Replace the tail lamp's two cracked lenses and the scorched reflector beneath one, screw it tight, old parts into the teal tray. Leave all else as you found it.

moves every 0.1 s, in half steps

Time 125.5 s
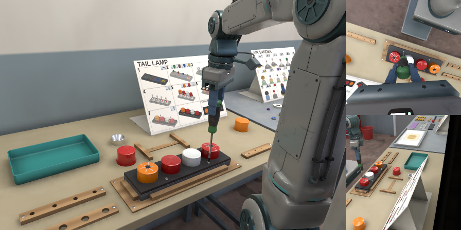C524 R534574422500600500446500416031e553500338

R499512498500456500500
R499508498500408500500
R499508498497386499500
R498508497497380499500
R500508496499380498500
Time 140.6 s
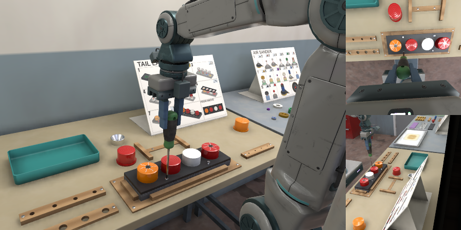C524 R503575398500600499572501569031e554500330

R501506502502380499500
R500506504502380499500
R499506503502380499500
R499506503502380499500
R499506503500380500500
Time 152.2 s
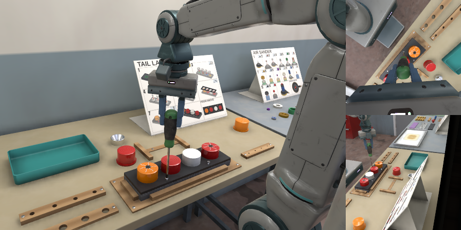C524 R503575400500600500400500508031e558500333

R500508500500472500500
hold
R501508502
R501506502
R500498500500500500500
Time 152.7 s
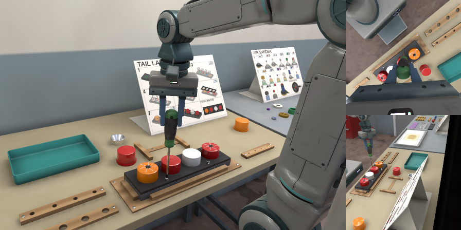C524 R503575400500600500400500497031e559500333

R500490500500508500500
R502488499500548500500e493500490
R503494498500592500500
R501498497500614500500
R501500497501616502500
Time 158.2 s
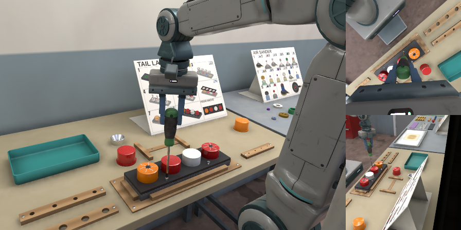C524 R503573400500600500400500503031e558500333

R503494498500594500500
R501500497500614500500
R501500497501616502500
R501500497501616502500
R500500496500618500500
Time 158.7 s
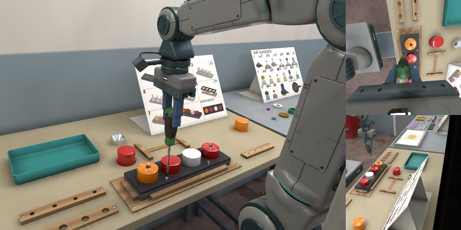C524 R503573399500600500454500589031e557500331

R498500497498618501500e486500490
R498500497501618502500
R499500498500618500500
R496500498500616500500
R497500499501616502500
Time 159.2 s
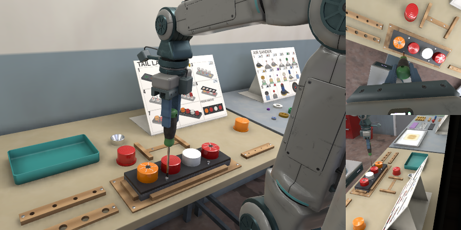C524 R502573398501600500558500581031e554500329

R497500499501618502500
R497500499499618503500
R497500502498618501500
R497498502500618500500
R497498502501618502500
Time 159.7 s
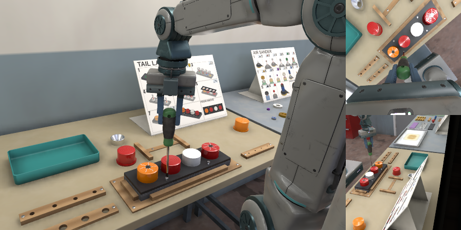C524 R502573398500600499599500485031e552500328

R497500502501618502500e482502488
R499500503501618502500
R500500504500618500500
R500500504500616500500
R500500504501616502500
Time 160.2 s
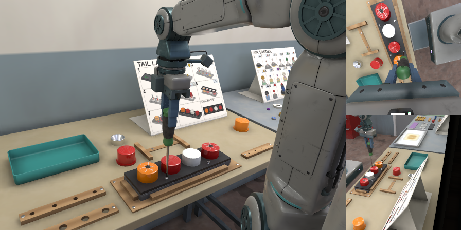C524 R501573399500600500541500409031e548501326

R501500502501610502500
R503508501500570500500
R500516500500516500500
R499512498500454500500
R498508497500406500500
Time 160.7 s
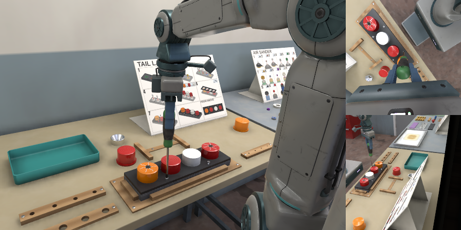C524 R502575399500600501514501401031e546501325

R498508497499386498500
R501508497497382499500
R503508498497380499500
R503508498499380498500
R503508498499380498500e508500505
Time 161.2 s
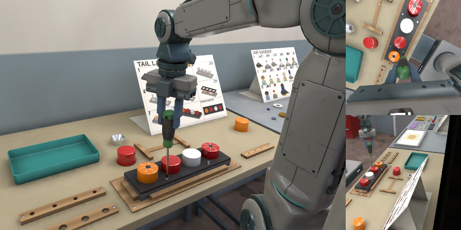C524 R502575398499600500594501467031e551500327

R504508500499380498500e506500506
R506508501499380498500e510498508
R503508501501380497500e511498510
R503508501501380497500e508498509
R502508503501380497500e507500507
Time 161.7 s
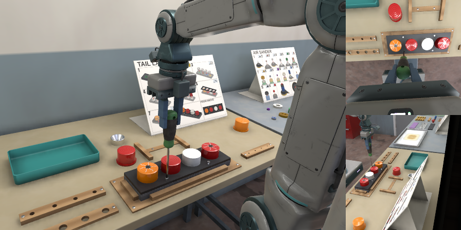C524 R502575398500600500572500569031e553500329

R502508503500380500500
R502508503500380500500
R501508502502380499500
R499508503502380499500
R499508503500380500500
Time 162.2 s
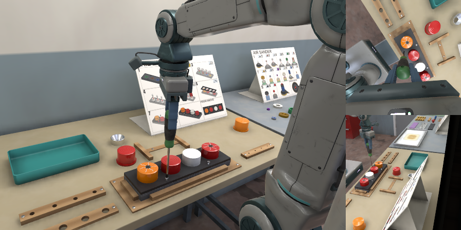C524 R503574399501600500471500596031e555500330

R500508504500380500500
R501508502500378500500
R501508502500378500500
R499508503500380500500
R499508503499388498500
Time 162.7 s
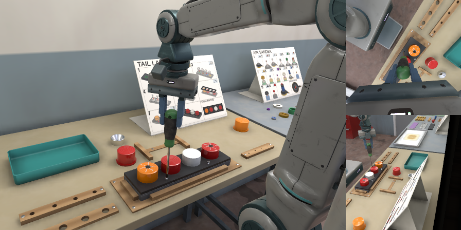C524 R503574399500600501402500518031e558500332

R499508503499428498500
hold
hold
R500508500500498500500
hold
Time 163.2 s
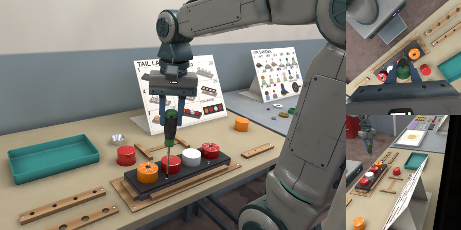C524 R503574400500600501400500497031e558500333

R500506500
R500498500
R502490499500508500500
R502488499500548500500
R502494499501592502500
R502500499501612502500
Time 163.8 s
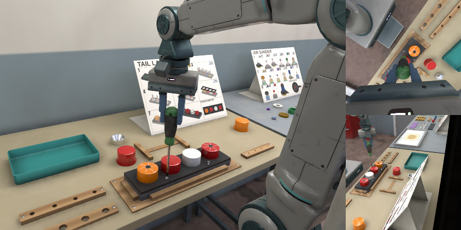C524 R503573399500600501405500532031e558500332

R502500496498618501500
R500500496498618501500e486500490
R498500497500618500500
R498500497500618500500
R499500498501616502500
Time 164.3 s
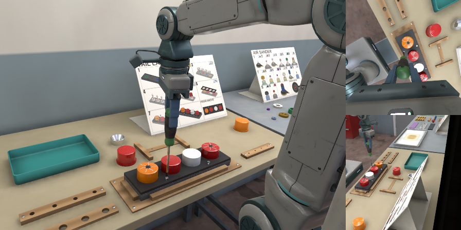C524 R503573398500600500486500599031e555500329

R499500498501616502500
R498500497500618500500
R496500498498618501500
R496500500501618502500
R497498499501618502500
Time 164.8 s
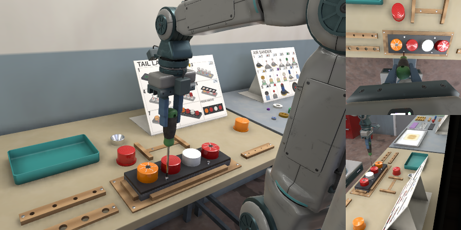C524 R502573398500600500582500558031e553500328

R497498499501618502500
R497500502500618500500
R498500504498616501500e481500493
R498500504501616502500
R499500503501618502500
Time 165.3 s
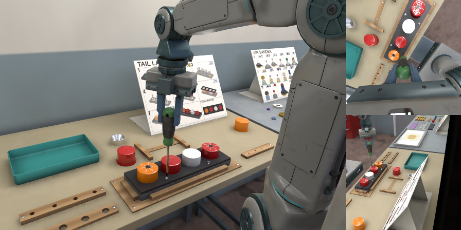C524 R502573399500600499593500464031e549501326

R499500503501618502500
R500500504500618500500
R500500504500618500500
R501502502501610502500
R501508502501568502500
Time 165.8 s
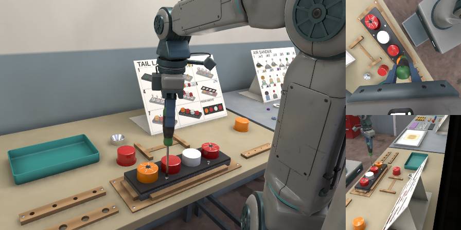C524 R502573400500600500500500400031e545501324

R500514500500516500500
R499512498500454500500
R498508497500408500500
R500508496499386498500
R501508497497380499500e511498510
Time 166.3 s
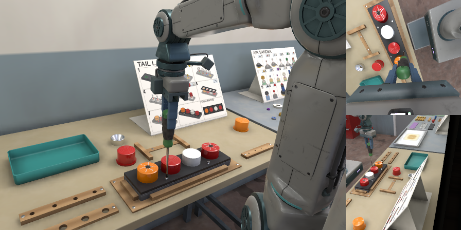C524 R501574399500600501544501410031e548501325

R503508498497380499500
R503508498499380498500
R503508498499380498500
R504508500499380498500
R503508501499380498500
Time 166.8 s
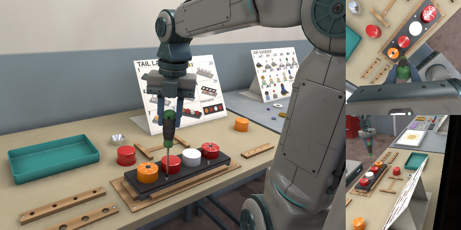C524 R502574398499600500600501499031e551500327

R504508502499380498500
R504508502499380498500
R503508501502380499500
R501508502502380499500
R501508502502380499500
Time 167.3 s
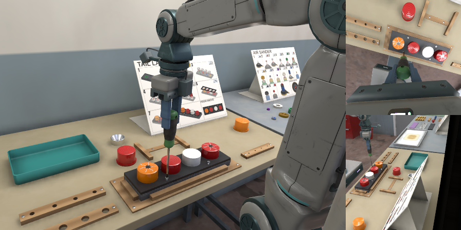C524 R503574398500600500546500589031e554500329

R500508504500380500500
R499508503500380500500
R499508503500380500500
R499508503500380500500e503502501
R501508502500380500500
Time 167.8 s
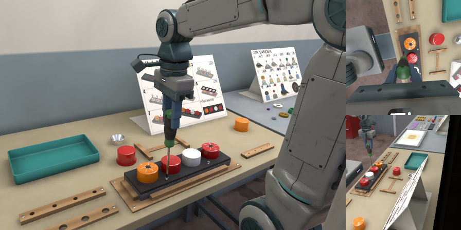C524 R503574399501600500451501587031e556500331

R501508502500380500500
R499508503500380500500
R499508503497388499500
R498508501499428498500
R500508500500472500500
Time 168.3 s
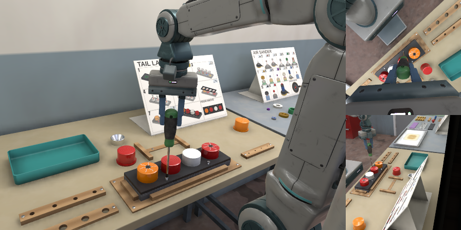C524 R503574400501600501400501499031e558500332

hold
hold
hold
R500498500
R501490502498508501500
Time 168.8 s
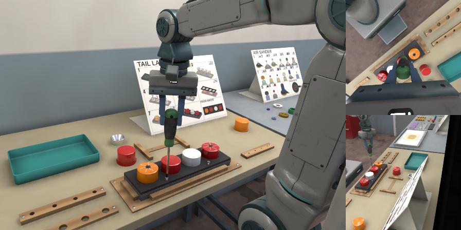C524 R503574400500600500400500497031e558500332

R502488499498548501500
R503494498500592500500
R501498497500614500500
R501500497500618500500
R501500497500616500500
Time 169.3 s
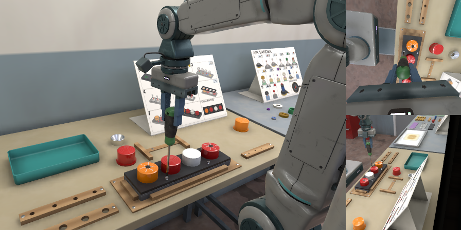C524 R503573399500600500436500577031e557500331

R500500496501616502500
R500500496501618502500
R498500497500618500500e486500490
R497500499500618500500
R497500499500618500500
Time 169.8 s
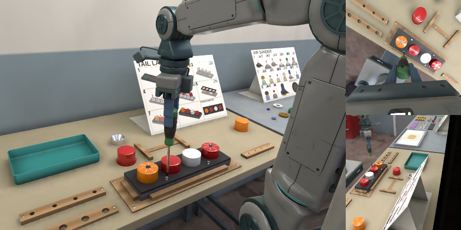C524 R503573398500600500539500592031e554500329

R496500498501618502500
R497500499501618502500
R497500499499616503500
R496498500499616503500
R497498502500618500500
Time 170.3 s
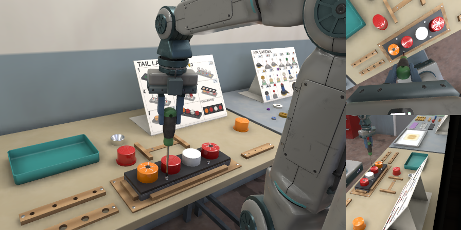C524 R502573398499600500600501507031e552500327

R497500502500618500500e483502492
R499500503501618502500
R499500503501618502500
R499500503500618500500
R500500504500618500500
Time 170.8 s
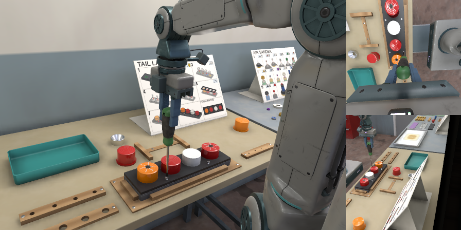C524 R501573399500600500551500414031e548501325

R502500503501618502500e477504486
R501500502501608502500
R501508502500568500500
R501516502500516500500
R500512500500456500500
